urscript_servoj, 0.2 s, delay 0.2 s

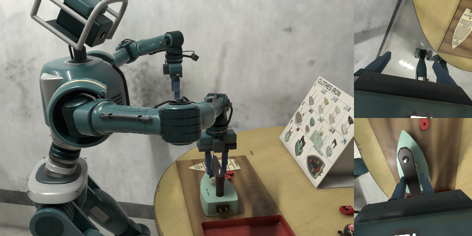R joints 100 44 -106 113 94 -79 -22, 414 -162 895, -1 0 -100, 100 0 -1, 36. L joints 96 73 -76 126 -77 105 -126, 341 297 1008, 0 1 -100, 0 -100 -1, 110. Torso joints 343. Base. Camera 203 -1235 1467, 9 93 -35, 99 -10 -4
servoj([1.7540, 0.7605, -1.8424, 1.9686, 1.6450, -1.3843, -0.3879]) # right
rq_move(171) # right
servoj([1.6837, 1.2749, -1.3337, 2.1929, -1.3387, 1.8357, -2.1905]) # left
rq_move(0) # left
set_torso([0.343])
set_base([0.000, 0.000, 0.0000])

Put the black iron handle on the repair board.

servoj([1.7579, 0.7588, -1.8392, 1.9668, 1.6511, -1.3913, -0.3886]) # right
rq_move(253) # right
